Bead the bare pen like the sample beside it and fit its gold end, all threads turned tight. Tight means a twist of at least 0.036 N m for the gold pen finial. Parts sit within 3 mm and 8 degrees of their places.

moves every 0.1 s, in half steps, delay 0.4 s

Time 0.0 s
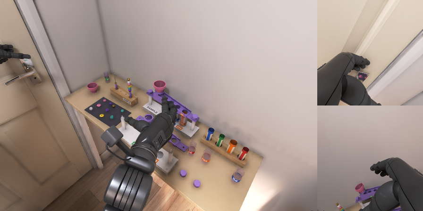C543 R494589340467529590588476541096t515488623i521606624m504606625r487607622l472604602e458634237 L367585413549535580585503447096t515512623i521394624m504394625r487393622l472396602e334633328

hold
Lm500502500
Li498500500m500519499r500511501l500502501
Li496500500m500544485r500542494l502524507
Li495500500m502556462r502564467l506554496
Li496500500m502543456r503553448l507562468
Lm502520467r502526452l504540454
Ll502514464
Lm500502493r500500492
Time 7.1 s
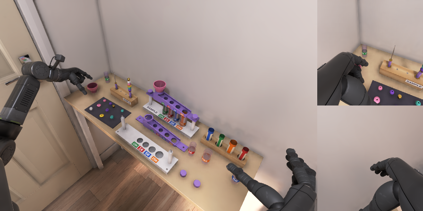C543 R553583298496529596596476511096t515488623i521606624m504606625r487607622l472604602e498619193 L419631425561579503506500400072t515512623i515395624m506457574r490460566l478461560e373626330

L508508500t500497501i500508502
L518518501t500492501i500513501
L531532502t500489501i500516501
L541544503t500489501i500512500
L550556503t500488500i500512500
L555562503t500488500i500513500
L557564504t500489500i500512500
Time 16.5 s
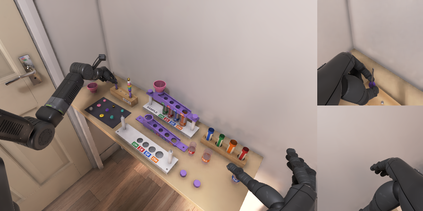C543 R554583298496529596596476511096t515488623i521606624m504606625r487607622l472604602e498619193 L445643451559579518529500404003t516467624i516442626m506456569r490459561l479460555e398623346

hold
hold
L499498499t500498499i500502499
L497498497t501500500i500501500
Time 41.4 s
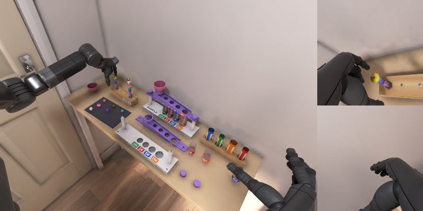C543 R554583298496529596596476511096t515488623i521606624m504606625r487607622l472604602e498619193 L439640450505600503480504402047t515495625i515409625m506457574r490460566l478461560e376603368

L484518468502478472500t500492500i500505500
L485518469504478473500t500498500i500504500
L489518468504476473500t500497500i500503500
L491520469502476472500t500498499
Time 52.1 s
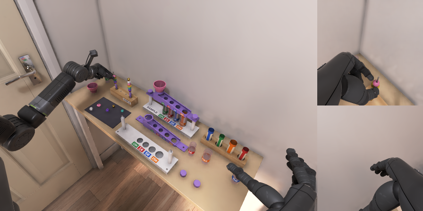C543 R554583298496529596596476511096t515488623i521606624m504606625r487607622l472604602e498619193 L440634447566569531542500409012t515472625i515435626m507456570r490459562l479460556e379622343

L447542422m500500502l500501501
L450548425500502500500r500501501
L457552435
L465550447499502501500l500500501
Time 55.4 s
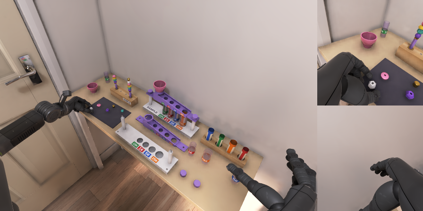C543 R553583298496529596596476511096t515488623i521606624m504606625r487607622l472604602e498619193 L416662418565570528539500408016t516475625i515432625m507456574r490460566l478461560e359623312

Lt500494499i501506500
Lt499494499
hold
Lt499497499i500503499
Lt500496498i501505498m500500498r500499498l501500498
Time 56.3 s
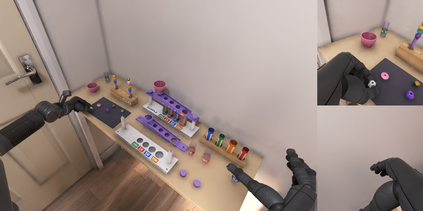C543 R553583298496529596596476511096t515488623i521606624m504606625r487607622l472604602e498619193 L416663417565570528539500408004t515467624i516440626m507456573r490460565l479461559e359623312

L507466507m500500498l500499498
L510452515
L518438525
L523428536
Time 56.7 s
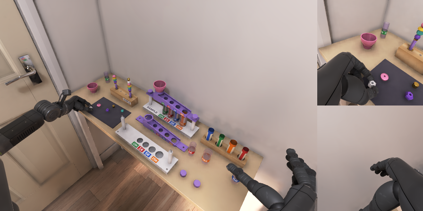C543 R553583298496529596596476511096t515488623i521606624m504606625r487607622l472604602e498619193 L416660418565570528539500408004t515467624i515440626m507456570r490460562l479461556e359623312

L532422550
L540422560
L547424564
L551428568e537488591
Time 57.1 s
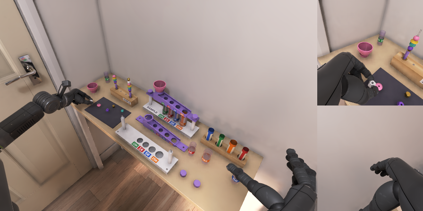C543 R553583298497529596596476511096t515488623i521606624m504606625r487607622l472604602e498619193 L419648422565570528539500408004t515467624i515440626m507456569r490460561l479460555e359623318

L552438567500498500500e542484587
L550450561
L545462548
L539474537
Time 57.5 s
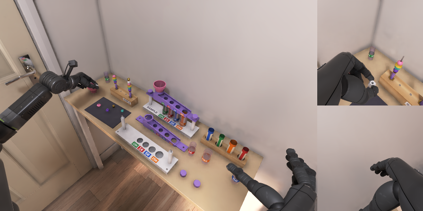C543 R553583298497529596596476511096t515488623i521606624m504606625r487607622l472604602e498619193 L429632437565570528539500408004t515467624i515439626m507456569r490460561l479460555e365621335

L530486523
L522494512
L511496505
L506498503
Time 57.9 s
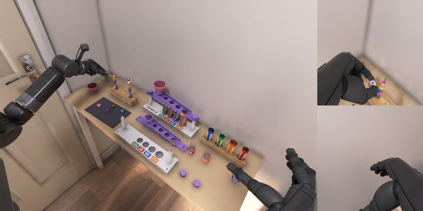C543 R554583298497529596596476511096t515488623i521606624m504606625r487607622l472604602e498619193 L437625446565570528540500408004t515467624i515439626m507456569r490460561l479460555e374619348

hold
hold
hold
hold
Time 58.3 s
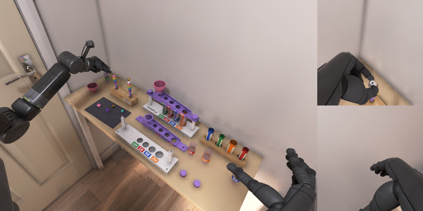C543 R554583298496529596596476511096t515488623i521606624m504606625r487607622l472604602e498619193 L440624448565571528540500408004t515467624i515439626m507456569r490460561l479460555e377618350

hold
L500498497
hold
L500498497
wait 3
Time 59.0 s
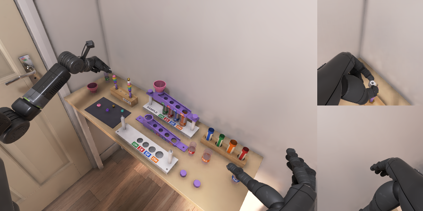C543 R554583298496529596596476511096t515488623i521606624m504606625r487607622l472604602e498619193 L440624448565570528540500408004t515467624i515439626m507456569r490460561l479460555e377618350

L509498505
L517498511t502495499i501506498r499499499
L522498512
L519500509
L511502505
L506502503
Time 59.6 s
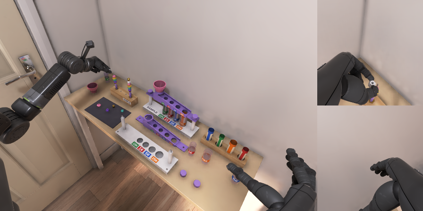C543 R553583298496529596596476511096t515488623i521606624m504606625r487607622l472604602e498619193 L441624448565570528540500408004t515467625i515439626m507456569r490460561l479460555e378618351

L501504501
L500506500t499494499
L500510497
L500512497
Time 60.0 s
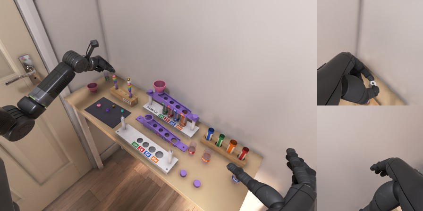C543 R554583298496529596596476511096t515488623i521606624m504606625r487607622l472604602e498619193 L444625450565570528540500408004t517467625i516440625m507456569r490459560l479459555e380618352

L500514500
L500514500
L501514499
L501510499
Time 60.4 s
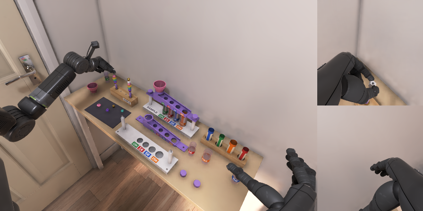C543 R554583298496529596596476511096t515488623i521606624m504606625r487607622l472604602e498619193 L444627450565571528540500408004t516467625i516440625m507456569r490459560l479459555e380618351

hold
hold
L500500500
hold
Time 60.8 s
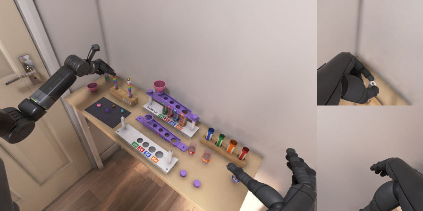C543 R554583298496529596596476511096t515488623i521606624m504606625r487607622l472604602e498619193 L444630450565570528540500408004t516467625i516440625m507456569r490459560l479459555e381619350

hold
L501498499t500495499i500502500
Lt500506501i500491502m499501510
Lt499521502i502473503m498491536r500500502l500501501
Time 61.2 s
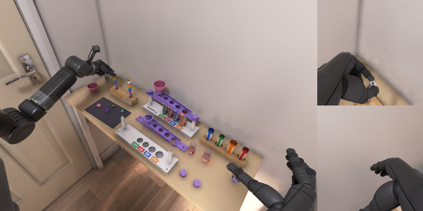C543 R554583298496529596596476511096t515488623i521606624m504606625r487607622l472604602e498619193 L444630450565570528540500408004t516467625i516440625m507456569r490459560l479459555e381619350

Lt499534500i504465500m497460553r500501503l501501502
Lt500536498i505470499m500438545r500502504l501502503
Li506483497l501501503
Lt500516497i505487497r500500502l500500502
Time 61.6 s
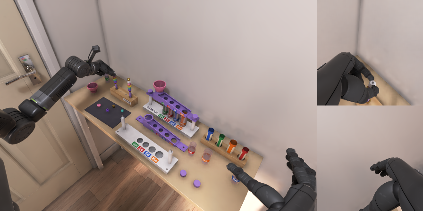C543 R554583298496529596596476511096t515488623i521606624m504606625r487607622l472604602e498619193 L444630450565570528540500408024t515478627i516423629m505456591r490459561l478460555e381619350

Li503491498m501490499
Lr500499501l500500501
hold
L496496496t500493501i500506501m500505500r500500501
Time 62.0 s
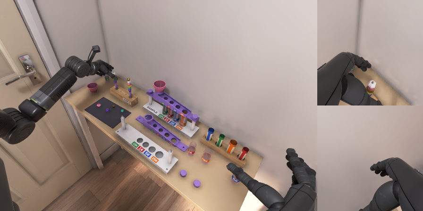C543 R554583298496529596596476511096t515488623i521606624m504606625r487607622l472604602e498619193 L444630450565570528540500408096t515510624i523397625m506397626r490461565l479461559e381619350

L486496492t500487502i500511501m500511500
L476496482500502503500t500484501i500510500m500512500
L468498472500508508500t500487500m500511500e452494490
L468502464500514517500t500490500i501506499m500512500
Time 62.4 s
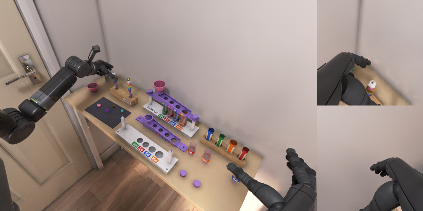C543 R554583298496529596596476511096t515488623i521606624m504606625r487607622l472604602e498619193 L444630450565570528540500408096t515511623i523397625m506395625r490460566l479461559e381619350

L476508458499520524500t500489500i501510500m500512500
L489516456499522527500t500486500i500512500m500512500
L499520458499524527500i500511500m500512500
L506526459498524528500t500491500i500511500m500512500
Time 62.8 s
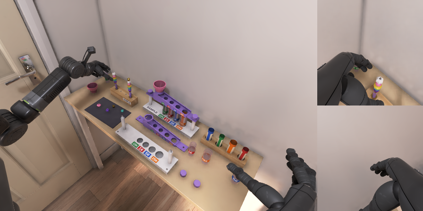C543 R554583298496529596596476511096t515488623i521606624m504606625r487607622l472604602e498619193 L438630445562574525535502406069t515494624i523408625m506410625r490460566l479461559e372618348

L512528459498524528500t500491500i500512500m500512500
L516530460499522527500i500511500m500505500
L519530463499522527500t500497500i500506500m500505500
L520532467498522528500i500502500m500502500
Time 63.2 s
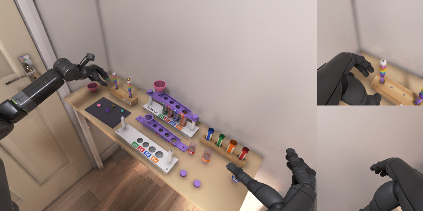C543 R553583298496529596596476511096t515488623i521606624m504606625r487607622l472604602e498619193 L436635436550585515519507402041t515480625i524423626m506425626r490460566l479461559e364615348

L522534468498524528500t500496499i500502499m500504499r500499498l500499499
L522538471498524526500t500498500i500501500m500501500r500499500l500499500
L525538474498524526500
L524540478498522528500r500500501l500500501
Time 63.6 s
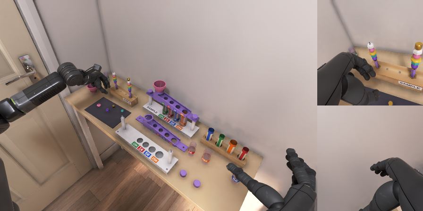C543 R553583298497529596596476511096t515488623i521606624m504606625r487607622l472604602e498619193 L439642428534594508501508400027t515475625i524433626m506433626r490460566l479461559e363613350

L521538487499522527500
L515534493499522524500
L511522497499518521500
L506510500500512514500
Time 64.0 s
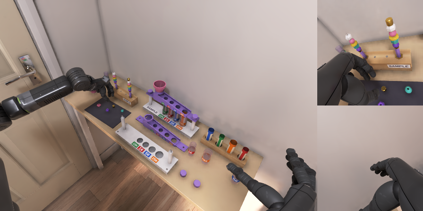C543 R553583298497529596596476511096t515488623i521606624m504606625r487607622l472604602e498619193 L443651422516599502483505401024t515473625i524433626m506434626r490459566l478460559e365612353

hold
L500500500499502501500
hold
L501498499500500500500
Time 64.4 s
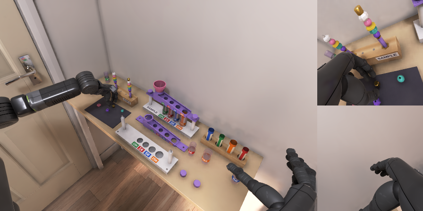C543 R554583298496529596596476511096t515488623i521606624m504606625r487607622l472604602e498619193 L444656421501600501471501404024t515473625i524433626m506434626r490459566l478461560e369611357

hold
hold
L502506504
L503514508
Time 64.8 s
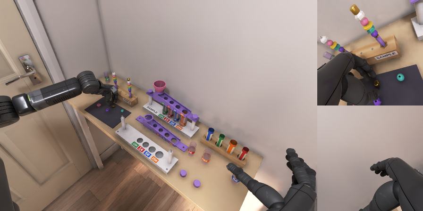C543 R553583298496529596596476511096t515488623i521606624m504606625r487607622l472604602e498619193 L444656421500600500470500405024t515473625i524433626m506434626r490459566l478461560e369611357

L504520507
L503520503
L501518501e501500501
L500514500
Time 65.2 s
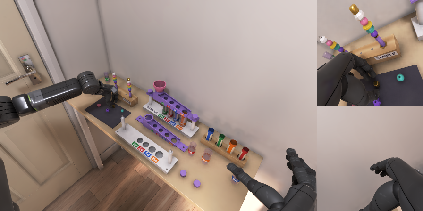C543 R554583298496529596596476511096t515488623i521606624m504606625r487607622l472604602e498619193 L445658422500600500470500405024t515473625i524434626m506434626r490459566l478461560e369611357

hold
hold
hold
Lt500496500i500504500m500503500
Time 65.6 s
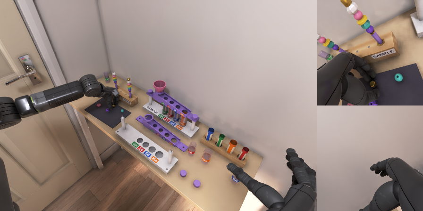C543 R554583298496529596596476511096t515488623i521606624m504606625r487607622l472604602e498619193 L445662422500600500470500405024t515473625i524434626m506434626r490459566l478461560e370611357

Lt500494500i500506500m500505500
Li500506500m500506500
Lt500495500i500506500m500506500
Lt500495500i500506500m500506500
Lt500495500i500506500m500506500
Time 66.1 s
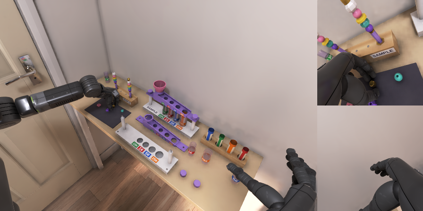C543 R554583298496529596596476511096t515488623i521606624m504606625r487607622l472604602e498619193 L445662422500600500470500405016t515469625i524438626m506437626r490459566l478461560e370612357

Lt500495500i500507500m500506500
Lt500498499i500503499m500502499
Lt500493497i499503498m500503497r500500499l501500499
Li499501498r500500497l501500497
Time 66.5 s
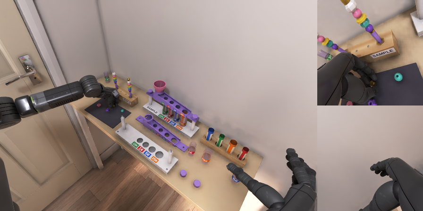C543 R554583298496529596596476511096t515488623i521606624m504606625r487607622l472604602e498619193 L445662422500600500470500405007t516465625i524444626m506442626r490459566l478461560e370612357

Lt500492498i499502499m500504498
L500496500t500494499r500500497
L500490500r500500497l500500498
L500480500r500499498
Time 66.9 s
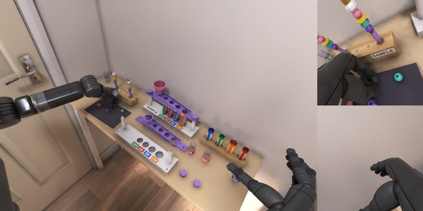C543 R554583298496529596596476511096t515488623i521606624m504606625r487607622l472604602e498619193 L445662422500600500470500405004t516464624i524446625m506443625r490459565l479461559e370612357

L500470503500498500500l500499498
L497456509500490500500
L493444513500482500500
L492438517500474500500
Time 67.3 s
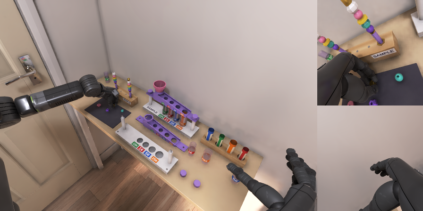C543 R554583298496529596596476511096t515488623i521606624m504606625r487607622l472604602e498619193 L445660422500600500470500405004t516464625i524446625m506443626r490459561l479460556e370611357

L491438521499468501500
L489438526499464501500
L488440530500462500500
L488442533500462500500
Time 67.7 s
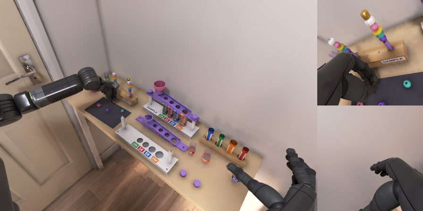C543 R553583298496529596596476511096t515488623i521606624m504606625r487607622l472604602e498619193 L443650425500600500481500402004t516464625i524446625m506443626r490459561l479460555e371610360

L488442536500464500500
L491444538500464500500t499494498i500501500
L494448541499464501500
L497452547500464503500
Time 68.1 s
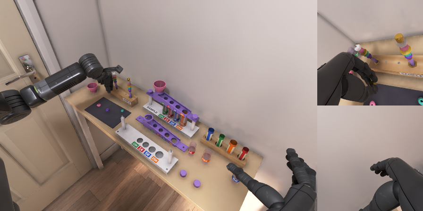C543 R554583298496529596596476511096t515488623i521606624m504606625r487607622l472604602e498619193 L441638431500600500507500400004t516464625i524446625m506443626r490459561l479460555e378609364

L503458549501464501500
L510470545500462500500
L516482538500464500500
L516494524501470501500
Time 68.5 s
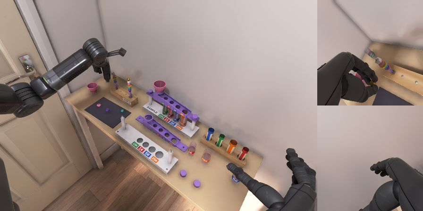C543 R554583298497529596596476511096t515488623i521606624m504606625r487607622l472604602e498619193 L439627440500600500532500405004t516463625i524445626m506443626r490459561l479460555e389605370

L513498512501476501500
hold
hold
L499498499
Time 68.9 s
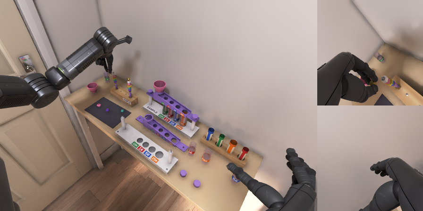C543 R554583298497529596596476511096t515488623i521606624m504606625r487607622l472604602e498619193 L442624448500600500555500416004t516463625i524445626m506443626r490459561l479460555e401599375

Lt499494498i499503499r500500499
Lm500505498
L503498500
L506498503t499493498
L509498505
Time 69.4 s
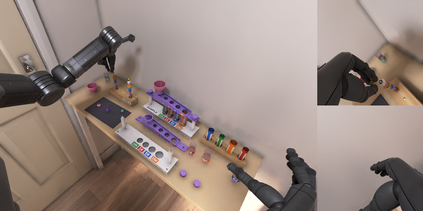C543 R554583298496529596596476511096t515488623i521606624m504606625r487607622l472604602e498619193 L443624449500600500560500420004t516463625i524445626m506443626r490459561l479460555e404598375

L507500507
L507502507
L507502504
L504504501
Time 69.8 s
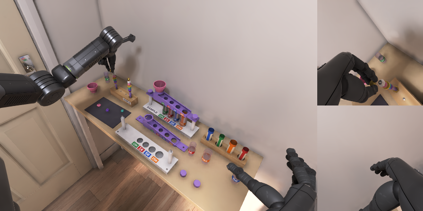C543 R554583298496529596596476511096t515488623i521606624m504606625r487607622l472604602e498619193 L443624449500600500559500420004t515464625i524446626m506443626r490459560l479460555e405598375

L501506499
L499508499
L499506499
hold
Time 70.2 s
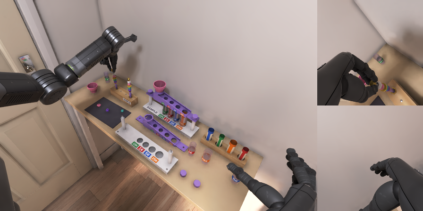C543 R554583298496529596596476511096t515488623i521606624m504606625r487607622l472604602e498619193 L445625451499600500559500420004t515464625i524446626m506443626r490459560l479460555e407597375

hold
L501498499500508500500
L501498499500522500500t500491497m500506498e473502502
L499498499500542500500t500490497i499503499r500499498l500500498
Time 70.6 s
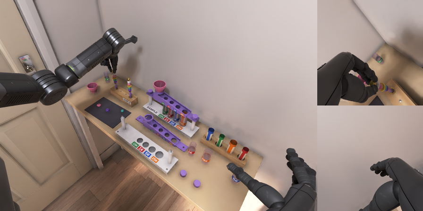C543 R554583298496529596596476511096t515488623i521606624m504606625r487607622l472604602e498619193 L445626451500600500559500420004t515464625i524446626m506443626r490459560l479460555e407598375

L496500499500564500500
L496500499499586499500m499507497r500499497l500499498
L496498499499600499500t500489497i499504499l500499498
L496498499501608499500t500487496i499505498r499499498
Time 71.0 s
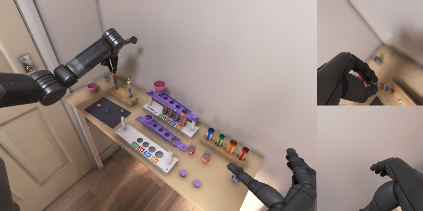C543 R554583298496529596596476511096t515488623i521606624m504606625r487607622l472604602e498619193 L445626451499600500551500414004t515463624i524446626m506443626r490459560l479460555e402598375

L497500500501610499500t500486496i499506498m500507497
L497498500499608499500
L499498501499608499500
L499500501500604497500e495460526
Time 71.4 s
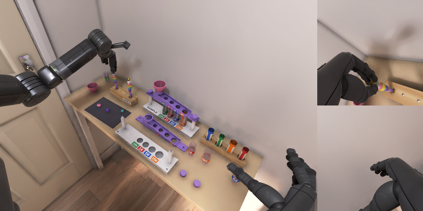C543 R554583298496529596596476511096t515488623i521606624m504606625r487607622l472604602e498619193 L445626451499600499491499400003t516463624i524445626m506444626r490458557l478459552e385598375

L499500501500600497500
L499500501500596500500
L501500501500590500500
L503500500500580500500t498488495
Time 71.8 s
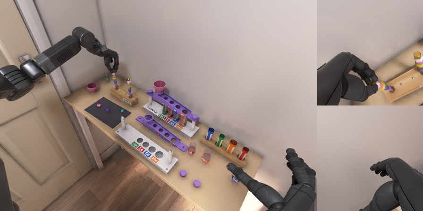C543 R553583298496529596596476511096t515488623i521606624m504606625r487607622l472604602e498619193 L444626451499600500419499442002t516462625i524445626m506444626r490457556l478458551e378591378

L501498499500550500500
hold
hold
L497498497500500500500
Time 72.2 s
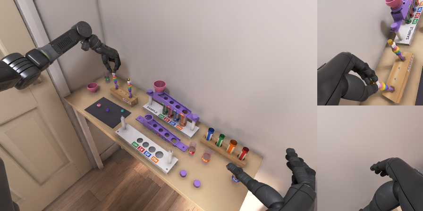C543 R553583298497529596596476511096t515488623i521606624m504606625r487607622l472604602e498619193 L444626451500600500400500494002t516462625i524445626m506444626r490457556l478458551e391582385

hold
hold
L503498497500496500500t499490497i499505498m500506497
L506498494500492500500t500496499i500502499m500502499
